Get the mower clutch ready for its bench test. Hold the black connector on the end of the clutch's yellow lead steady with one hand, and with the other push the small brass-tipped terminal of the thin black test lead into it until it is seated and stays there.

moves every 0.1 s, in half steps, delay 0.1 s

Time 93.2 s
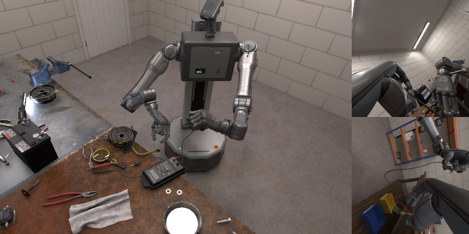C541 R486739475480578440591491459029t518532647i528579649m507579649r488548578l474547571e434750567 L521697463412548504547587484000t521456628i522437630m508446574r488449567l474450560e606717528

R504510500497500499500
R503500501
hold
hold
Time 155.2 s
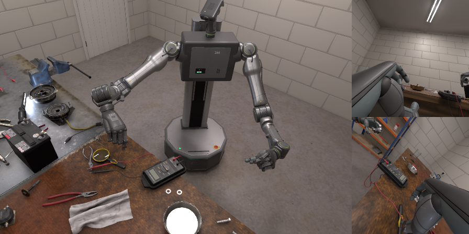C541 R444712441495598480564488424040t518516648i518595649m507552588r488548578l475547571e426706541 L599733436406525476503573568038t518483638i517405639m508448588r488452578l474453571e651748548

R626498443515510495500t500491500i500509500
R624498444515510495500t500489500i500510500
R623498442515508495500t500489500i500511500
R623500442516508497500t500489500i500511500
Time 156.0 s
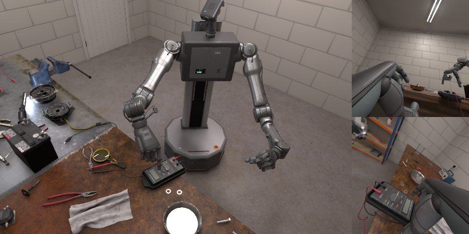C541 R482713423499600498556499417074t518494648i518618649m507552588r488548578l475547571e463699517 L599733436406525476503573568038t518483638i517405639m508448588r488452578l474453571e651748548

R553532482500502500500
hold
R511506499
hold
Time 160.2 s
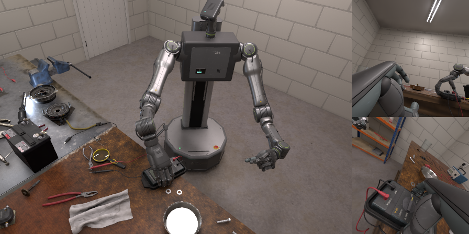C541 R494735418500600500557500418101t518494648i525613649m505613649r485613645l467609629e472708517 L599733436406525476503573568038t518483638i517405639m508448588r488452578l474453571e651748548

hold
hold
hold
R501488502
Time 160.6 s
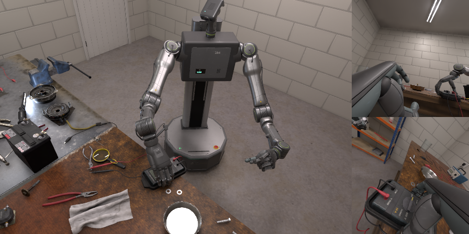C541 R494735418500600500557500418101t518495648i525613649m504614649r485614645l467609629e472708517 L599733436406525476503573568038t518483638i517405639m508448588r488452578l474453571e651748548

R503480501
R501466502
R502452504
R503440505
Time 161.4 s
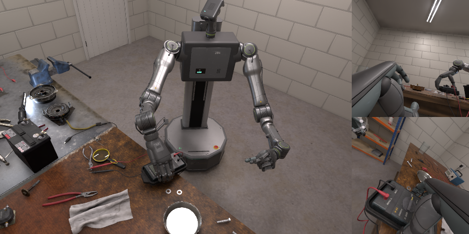C541 R494724418500600500557500418100t519496648i524614649m504614649r485614644l467609629e472702515 L599733436406525476503573568038t518483638i517405639m508448588r488452578l474453571e651748548

hold
hold
hold
hold
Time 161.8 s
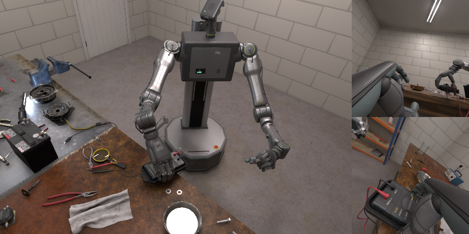C541 R494724418500600500557500418100t519496648i524614649m504614649r485614644l467609629e472701515 L599733436406525476503573568038t518483638i517405639m508448588r488452578l474453571e651748548

hold
hold
hold
hold
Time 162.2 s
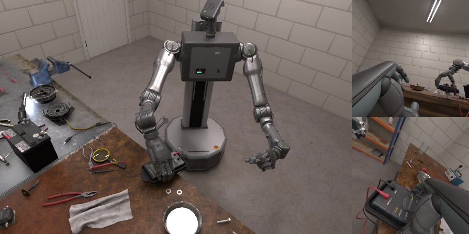C541 R494723418500600500557500418100t519496648i524614649m504614649r485614644l467609629e472701515 L599733436406525476503573568038t518483638i517405639m508448588r488452578l474453571e651748548

R476494529500492500500
R452494553500482500500
R429494575500476500500
R423494580501474497500
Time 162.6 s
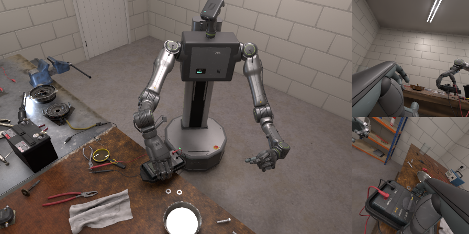C541 R492723421499600500560500420100t519496648i524614649m504614649r485614644l467609629e468704517 L599733436406525476503573568038t518483638i517405639m508448588r488452578l474453571e651748548

R422494583502472499500
R424496582502472499500
R424496582502472499500
R423496580502472499500
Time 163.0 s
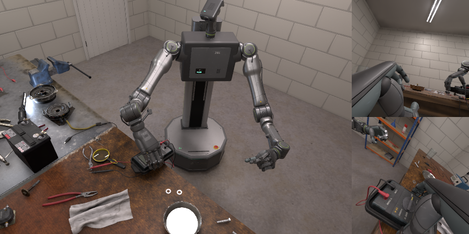C541 R479723434500600500572500430100t519496648i524614649m504614649r485614644l467609629e454709523 L599733436406525476503573568038t518483638i517405639m508448588r488452578l474453571e651748548

R421494581502472499500
R424494582502472499500
R424494582502474499500
R424494582502474499500
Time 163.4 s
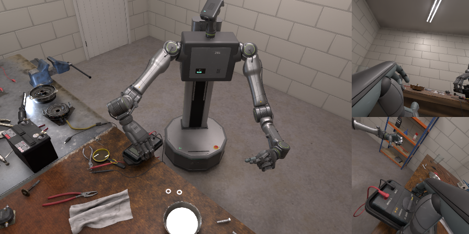C541 R466723446500600499582500442100t519496648i524614649m504614649r485614644l467609629e440710531 L599733436406525476503573568038t518483638i517405639m508448588r488452578l474453571e651748548

R424494582502472499500
R424494582502472499500
R424494582502472499500
R423494580503474501500
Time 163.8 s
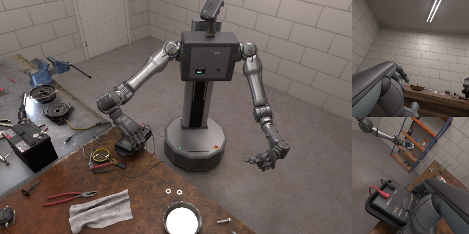C541 R453724460500600499590500456100t519496648i524614649m504614649r485614644l467609629e428710541 L599733436406525476503573568038t518483638i517405639m508448588r488452578l474453571e651748548

R425500580503474501500
R428506573503476501500
R444516555502482499500
R460524537
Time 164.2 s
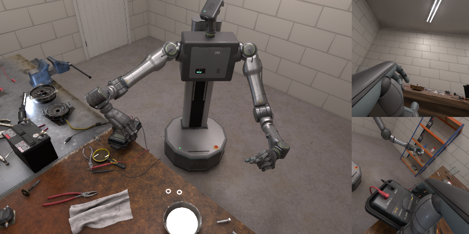C541 R440724472500600500595500470100t519496648i524614649m504614649r485614644l467609629e418708550 L599733436406525476503573568038t518483638i517405639m508448588r488452578l474453571e651748548

R474532521
R482534513
R488524508
R495510504
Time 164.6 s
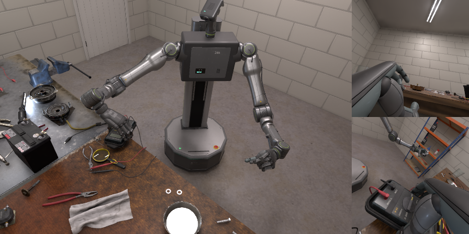C541 R434730477501600500597500474100t519496648i524614649m504614649r485614644l467609629e415709555 L599733436406525476503573568038t518483638i517405639m508448588r488452578l474453571e651748548

hold
hold
hold
R502494504
hold
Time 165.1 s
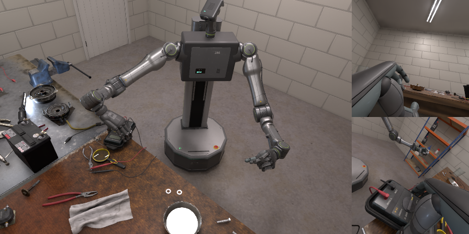C541 R433732477500600501597500474100t519496648i524614649m504614649r485614644l467609629e415710555 L599733436406525476503573568038t518483638i517405639m508448588r488452578l474453571e651748548

R504494505
hold
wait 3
R502500504
R503506505
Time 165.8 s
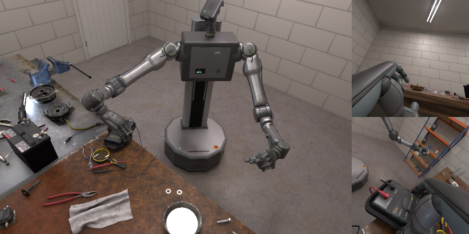C541 R433732477500600501597500474100t519496648i524614649m504614649r485614644l467609629e414710555 L599733436406525476503573568038t518483638i517405639m508448588r488452578l474453571e651748548

R503510505
R503512505
hold
hold
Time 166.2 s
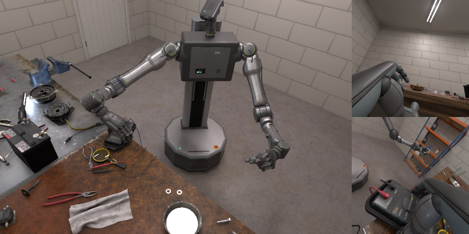C541 R433734477500600501597500474100t519496648i524614649m504614649r485614644l467609629e414711556 L599733436406525476503573568038t518483638i517405639m508448588r488452578l474453571e651748548

hold
hold
R502498504t500521502i500488501m501494500r500497500
Rt501500500i500500501m500499500r500500501
Rt500499500i500501500m500501500r500501500l500501500
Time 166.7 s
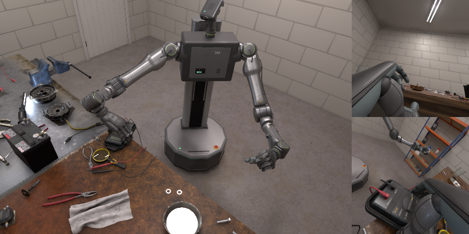C541 R433735477500600501597500474101t519496648i524614649m504614649r485614644l467609629e414712556 L599733436406525476503573568038t518483638i517405639m508448588r488452578l474453571e651748548

R504496503498500501500
Rt500500501i500501500m500501500r500501500l500501499
Rm500501500r500502500l500502499
R501496502t500498500i500505500m500505500r500505500l500506498
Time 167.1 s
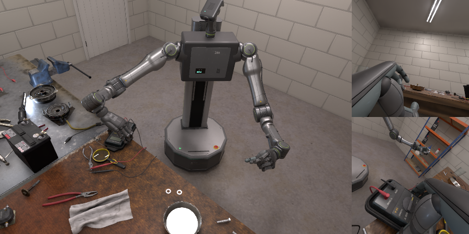C541 R434735477500600500597500474106t519492648i524616649m504616649r485615645l468609629e414712557 L599733436406525476503573568038t518483638i517405639m508448588r488452578l474453571e651748548

Rt499496499i500508499m500509500r500509500l499511495
Rt499495499l499511495
Rt499497499m501504500l499511495
Rl499507496
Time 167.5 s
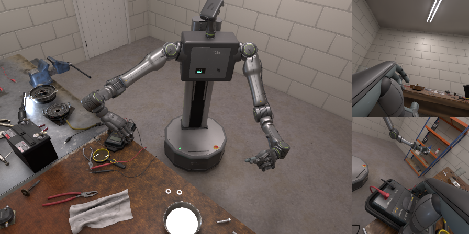C541 R433735477500600500597500474114t518488647i525624648m504624649r485624645l468614627e414712557 L599733436406525476503573568038t518483638i517405639m508448588r488452578l474453571e651748548

Rl499506497
hold
hold
hold
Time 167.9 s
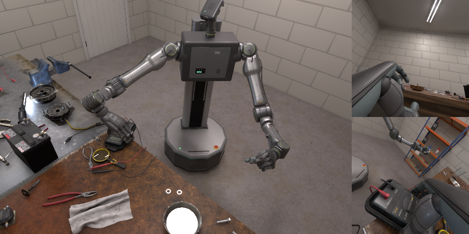C541 R433735477500600500597500474114t518487647i525625648m505625649r485625645l467622623e414712557 L599733436406525476503573568038t518483638i517405639m508448588r488452578l474453571e651748548

hold
R502480504
R502462504
R504444503
R504434503
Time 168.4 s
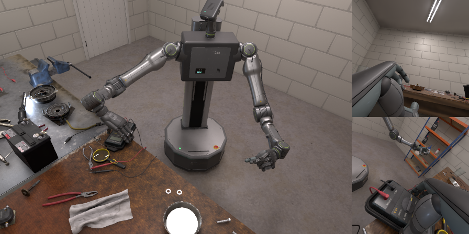C541 R433733477500600500597500474114t518487647i525625648m505625649r485625645l467623622e414711556 L599733436406525476503573568038t518483638i517405639m508448588r488452578l474453571e651748548

R503422505498500496500
R502410510498502490500
R505414520493506481500
R509422529491508471500
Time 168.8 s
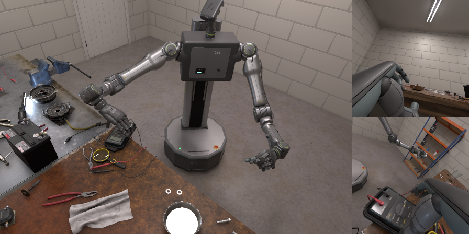C541 R434721478502600499597498474114t518487647i525625648m505625649r485625645l467623622e413704555 L599733436406525476503573568038t518483638i517405639m508448588r488452578l474453571e651748548

R511438537488510466500
R512446539488510461500
R513454538488512461500r501500500
R513458536489512463500
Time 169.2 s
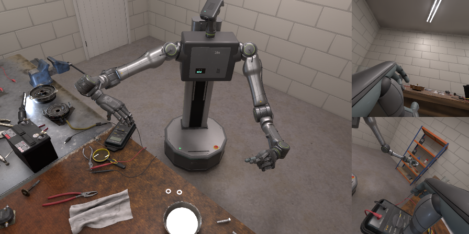C541 R436710482519598493593480470114t518487647i525625648m505625649r485625645l467623622e406699564 L599733436406525477503573568038t518483638i517405639m508448588r488452578l474453571e651748548

R510470526492508473500
hold
hold
hold
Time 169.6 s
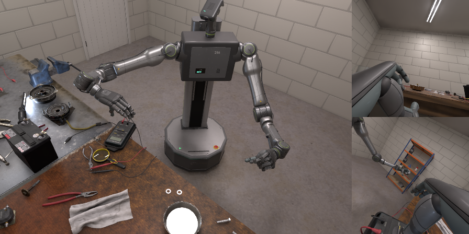C541 R438704486534593487587463467114t518486647i525624648m505625649r485625645l467623622e399697574 L599733436406525476503573568038t518483638i517405639m508448588r488452578l474453571e651747548

hold
hold
hold
hold
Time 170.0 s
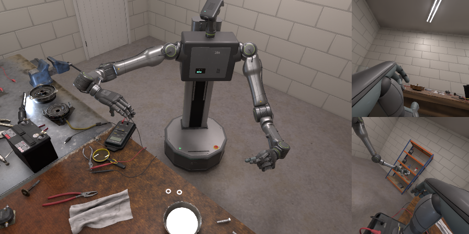C541 R438704486535593487587463467114t518486647i525624648m505625649r485625645l467623622e399697575 L599733436406525476503573568038t518483638i517405639m508448588r488452578l474453571e651747548

hold
hold
hold
hold
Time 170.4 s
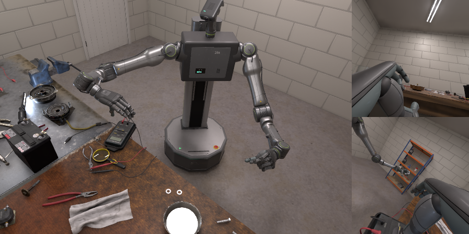C541 R438704486535593487587463467114t518486647i525624648m505625649r485625645l467623622e399697575 L599733436406525476503573568038t518483638i517405639m508448588r488452578l474453571e651747548

hold
hold
hold
hold
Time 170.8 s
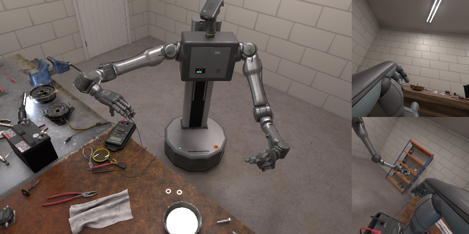C541 R438704486535593487587463467114t518486647i525624648m505625649r485625645l467623622e399697575 L599733436406525476503573568038t518483638i517405639m508448588r488452578l474453571e651747548

done
